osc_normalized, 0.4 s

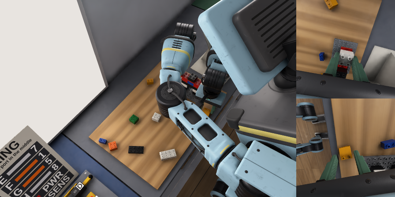R 342 -47 778, 0 1 -100, 99 15 0, 41. L 528 -120 856, 0 0 -100, -3 -100 0, 31. Base. Camera 153 535 1741, 37 -41 -83, -79 -61 -6

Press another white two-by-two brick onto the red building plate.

[-0.004, -0.015, -0.108, 0.000, 0.000, 0.000, 0.26, -0.001, 0.000, -0.064, -0.002, -0.006, 0.000, 0.99, 0.000, 0.000, 0.000]
